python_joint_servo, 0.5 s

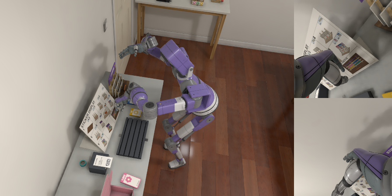R joints 97 58 -16 140 -121 82 -28, 457 -152 531, 58 81 6, 79 -54 -29, 96, tips 15 -12 123, 21 106 124, 4 106 125, -13 107 122. L joints 116 9 -103 95 43 -89 70, 548 -28 105, 13 41 -90, -97 25 -3, 8, tips 15 -31 124, 15 -63 126, 6 -44 74, -10 -40 66. Torso joints 406. Base. Camera 718 1197 1675, -19 -63 -76, -97 24 5
right.servo_j([1.687, 1.012, -0.286, 2.449, -2.111, 1.427, -0.496])
right.gripper.move(0.096)
right.move_thumb(0.015, -0.012, 0.123)
right.move_index(0.021, 0.106, 0.124)
right.move_middle(0.004, 0.106, 0.125)
right.move_ring(-0.013, 0.107, 0.122)
left.servo_j([2.030, 0.149, -1.798, 1.662, 0.747, -1.549, 1.225])
left.gripper.move(0.008)
left.move_thumb(0.015, -0.031, 0.124)
left.move_index(0.015, -0.063, 0.126)
left.move_middle(0.006, -0.044, 0.074)
left.move_ring(-0.010, -0.040, 0.066)
torso.move(0.406)
base.move(0.000, 0.000, 0.000)

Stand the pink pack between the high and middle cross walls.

right.servo_j([1.684, 1.014, -0.283, 2.449, -2.109, 1.425, -0.496])
left.servo_j([2.030, 0.147, -1.798, 1.661, 0.747, -1.551, 1.226])
left.move_index(0.015, -0.063, 0.125)
left.move_ring(-0.010, -0.040, 0.065)
base.move(0.052, 0.084, 0.054)
